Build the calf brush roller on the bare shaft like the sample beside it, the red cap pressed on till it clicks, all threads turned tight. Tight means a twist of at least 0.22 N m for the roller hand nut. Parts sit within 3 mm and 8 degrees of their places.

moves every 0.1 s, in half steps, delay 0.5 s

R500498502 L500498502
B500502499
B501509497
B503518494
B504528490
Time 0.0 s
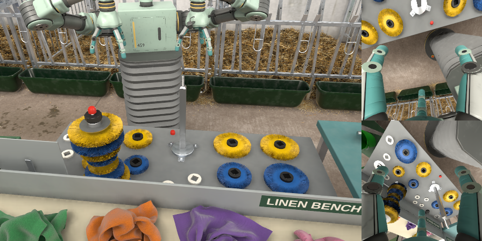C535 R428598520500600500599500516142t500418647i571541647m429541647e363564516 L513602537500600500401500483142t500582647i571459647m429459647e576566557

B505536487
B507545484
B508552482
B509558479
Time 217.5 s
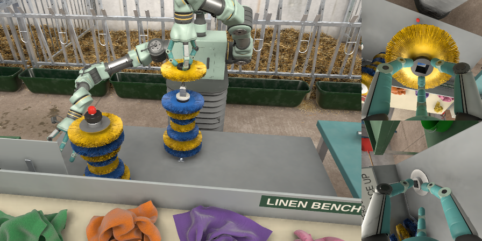C535 R369689469463570438566566536056t500472647i507504647m437536647e381652575 L498600488500600501576499565043t500530646i524485646m475485646e553570522

R504494501 L507498505
hold
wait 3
L501516504496498499500
L501534504494498499500
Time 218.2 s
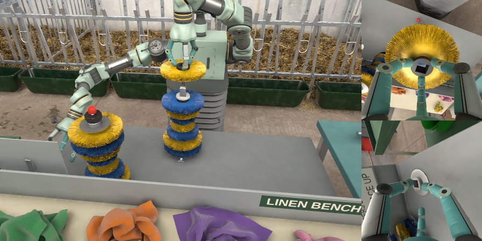C535 R369689469463570438566566536056t500472647i507504647m437536647e381652575 L498600487500600500576500565043t500530646i524485646m475485646e553570522

L501560504
R504496501 L502576502
L504578503
L504570503
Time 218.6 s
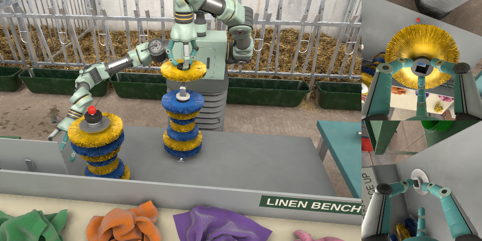C535 R370689468463570438566566536056t500472647i507504647m437536647e381652575 L499600488500600500576500565043t500530646i524485646m475485646e553570522

L503560505
L501554504
L502550502
L504544503
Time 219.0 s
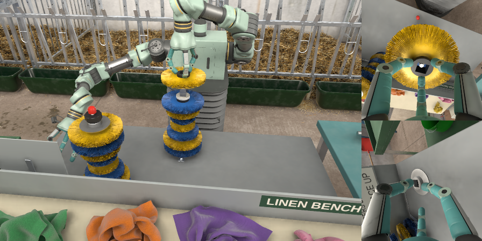C535 R370689468463570438566566536056t500472647i507504647m437536647e381652575 L498609488501600498575501566043t500530646i524485646m475485646e557575517

L504528503
L504514503
hold
hold
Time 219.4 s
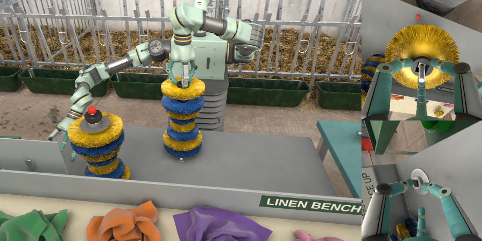C535 R370689468463570438566566536056t500472647i507504647m437536647e381652574 L498619488500600498575501566043t500530646i524485646m475485646e561582511

L504500503t500479492i474515486m526515486
Lt500493498i490505497m510506497
Lt500501500i501500500m499500500
L504498503t500502500i502499500m498499500
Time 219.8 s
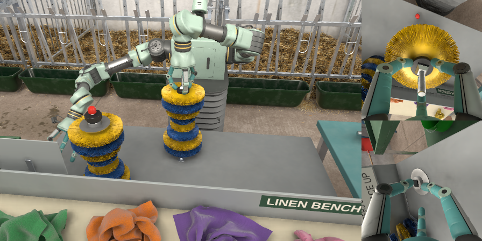C535 R370689468463570438566566536056t500472647i507504647m437536647e381652575 L498624488500600498575501566043t500530646i524485646m475485646e563587509

L504488503t500503500i503499500m498499500
L504472503t500504500i503499500m497499500
R502496502 L502448502t500513500i513494500m489494500
L502426502t500511500
L502414502i509495500
L502410502
